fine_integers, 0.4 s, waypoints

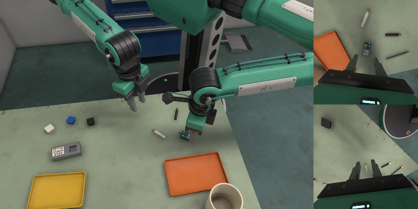R 536 203 93, -2 13 -99, -99 -12 1, 33. L 474 387 50, 0 -1 -100, -93 -37 1, 49. Camera 859 588 717, -45 -42 -79, -67 74 -2
53604,20292,9259,-22874,20306,1548,3289,47441,38704,4955,25871,-17626,55,4940

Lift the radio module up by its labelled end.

53531,20242,9278,-22868,20309,1550,3289,47454,38379,3885,25868,-17627,56,4140
